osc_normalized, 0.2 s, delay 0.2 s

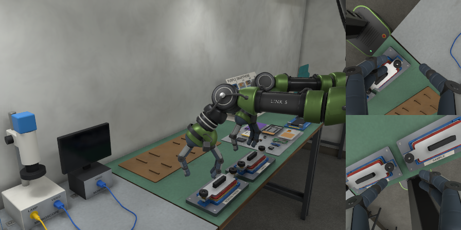R 320 9 152, 0 0 -100, -32 -95 0, 60, tips 0 -39 146, 12 37 147, -12 38 147. L 311 298 162, 0 0 -100, 76 65 0, 60, tips 0 39 145, 12 -38 146, -12 -38 146. Base. Camera -114 897 569, 63 -71 -30, -75 -66 -1

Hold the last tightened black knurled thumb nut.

[-0.006, -0.006, -0.003, -0.005, 0.009, -0.011, 0.05, 0.000, 0.000, 0.000, 0.000, 0.000, 0.000, 0.000, 0.000, 0.000, 0.000, 0.000, 0.000, 0.000, 0.000, 0.000, 0.04, 0.000, 0.000, 0.000, 0.000, 0.000, 0.000, 0.000, 0.000, 0.000, 0.000, 0.000, 0.000]
